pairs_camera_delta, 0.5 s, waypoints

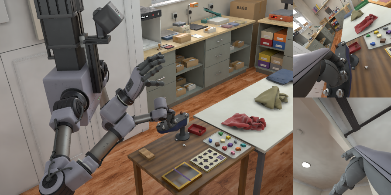R 48 -94 1050, 94 -27 19, -9 -76 -65, 96, tips 15 -12 123, 26 105 124, 5 106 125, -16 106 122, -40 102 103. L 152 170 1916, 6 88 46, -44 44 -78, 10, tips 15 -33 124, 21 -58 126, 5 -58 125, -11 -40 59, -27 -38 54. Base. Camera 1232, -7 -89 -46

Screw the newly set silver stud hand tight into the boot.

R: position x=+0 y=+0 z=+0 rotation rx=+0.1 ry=+0.1 rz=+0.0 index index_x=+0 index_y=+0 index_z=+0 ring ring_x=+0 ring_y=+0 ring_z=+0 | L: position x=-1 y=+0 z=-1 rotation rx=+4.1 ry=+54.4 rz=+28.2 grip=-10 thumb thumb_x=+2 thumb_y=-21 thumb_z=-8 index index_x=-1 index_y=+14 index_z=-6 middle middle_x=+0 middle_y=+9 middle_z=-5 ring ring_x=+0 ring_y=-1 ring_z=-2 little little_x=+0 little_y=-1 little_z=-3 | base forward=+0 left=+0 turn_left=+0.0
